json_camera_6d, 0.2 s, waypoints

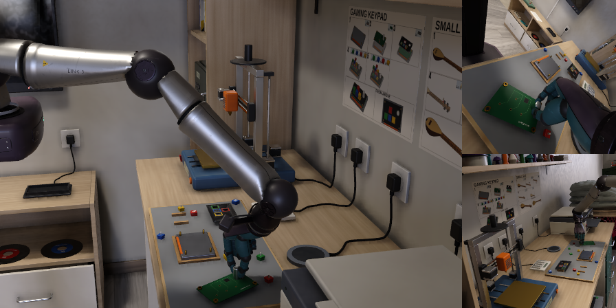R 15 254 1213, 0 95 32, -55 -27 79, 3, tips 15 34 124, 16 60 125, 6 44 70, -10 40 62, -21 40 56. Base. Camera 1441, 0 -95 -31
{"arm": {"position": [0.015, 0.254, 1.213], "rotation": [-0.835, 0.172, -0.524, -0.551, -0.267, 0.791], "gripper": 0.003, "thumb": [0.015, 0.034, 0.124], "index": [0.016, 0.060, 0.125], "middle": [0.006, 0.044, 0.070], "ring": [-0.010, 0.040, 0.062], "little": [-0.021, 0.040, 0.056]}, "base": [0.000, 0.000, 0.000]}

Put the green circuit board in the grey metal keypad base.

{"arm": {"position": [0.010, 0.221, 1.209], "rotation": [-0.888, 0.138, -0.440, -0.461, -0.277, 0.843], "gripper": 0.000, "thumb": [0.016, 0.045, 0.121], "index": [0.017, 0.050, 0.122], "middle": [0.006, 0.044, 0.067], "ring": [-0.010, 0.040, 0.059], "little": [-0.021, 0.040, 0.054]}, "base": [0.000, 0.000, 0.001]}
